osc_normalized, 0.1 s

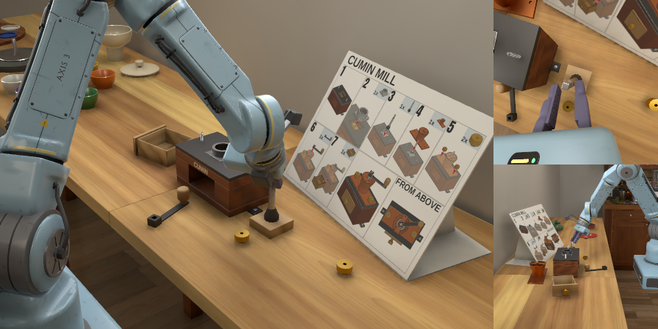R 534 17 107, 49 29 -82, 50 -86 0, 23. Base. Camera -148 -772 672, 55 70 -45, 79 -61 1

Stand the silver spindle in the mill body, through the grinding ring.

[0.011, 0.013, -0.028, 0.000, 0.000, 0.000, 0.55, 0.000, 0.000, 0.000]
